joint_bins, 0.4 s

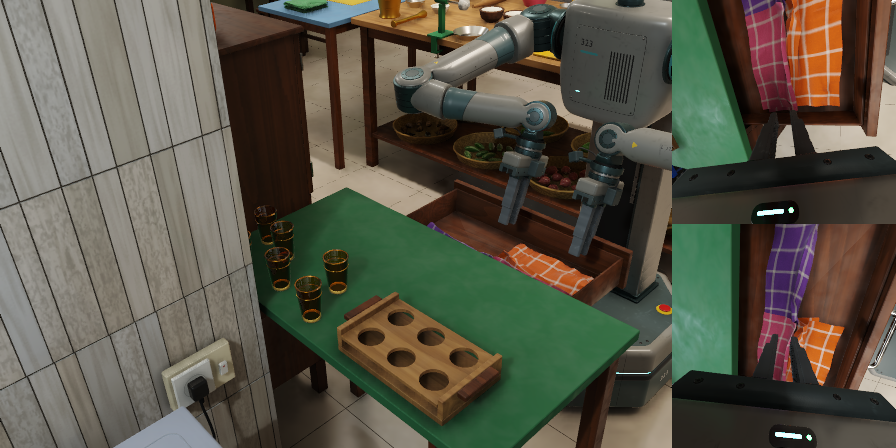R joints 79 16 -94 123 -121 96 17, 502 5 772, 34 0 -94, -94 0 -34, 22. L joints 80 48 -95 137 56 -87 0, 501 201 772, 34 0 -94, -94 1 -34, 22. Torso joints 588. Base. Camera 1695 837 1648, -53 -67 -52, -76 65 -7

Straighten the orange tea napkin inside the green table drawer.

122 135 128 123 140 122 118 24 128 128 128 128 128 128 128 44 128 128 128 128
